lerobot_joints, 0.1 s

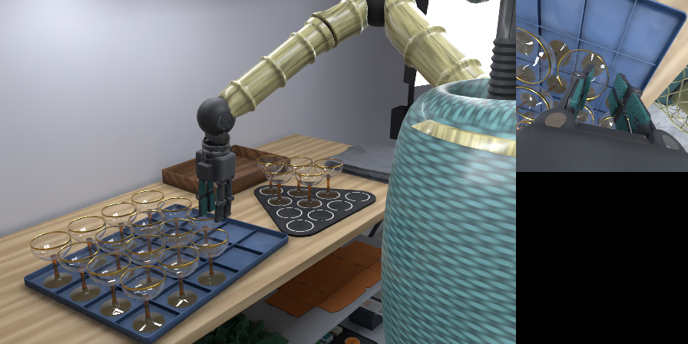R joints 125 21 53 111 -70 -58 -24, 675 16 124, 10 1 -100, -98 -15 -10, 36. Torso joints 565. Camera -215 770 631, 66 -67 -34, -72 -69 -3
{"j1.pos": 125.3, "j2.pos": 20.7, "j3.pos": 52.7, "j4.pos": 110.7, "j5.pos": -69.5, "j6.pos": -57.7, "j7.pos": -24.0, "grip.pos": 32, "t1.pos": 564.9}

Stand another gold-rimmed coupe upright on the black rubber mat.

{"j1.pos": 124.4, "j2.pos": 20.5, "j3.pos": 52.3, "j4.pos": 110.9, "j5.pos": -70.7, "j6.pos": -56.9, "j7.pos": -23.2, "grip.pos": 32, "t1.pos": 564.9}
